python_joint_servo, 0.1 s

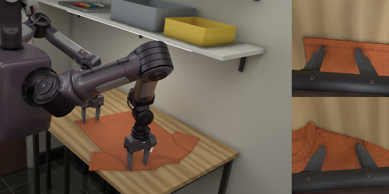R joints -45 135 21 122 -46 9 74, 396 -282 14, 1 0 -100, -98 22 -1, 60. L joints 110 25 -127 98 -60 13 59, 486 126 14, 0 0 -100, 98 -22 0, 60. Torso joints 650. Base. Camera -406 -981 722, 70 61 -37, 68 -72 10
right.servo_j([-0.793, 2.348, 0.359, 2.128, -0.810, 0.152, 1.291])
right.gripper.move(0.060)
left.servo_j([1.912, 0.433, -2.213, 1.717, -1.042, 0.230, 1.027])
left.gripper.move(0.060)
torso.move(0.650)
base.move(0.000, 0.000, 0.000)

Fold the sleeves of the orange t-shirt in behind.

right.servo_j([-0.798, 2.350, 0.360, 2.126, -0.807, 0.149, 1.293])
right.gripper.move(0.054)
left.servo_j([1.908, 0.431, -2.214, 1.715, -1.039, 0.228, 1.027])
left.gripper.move(0.054)
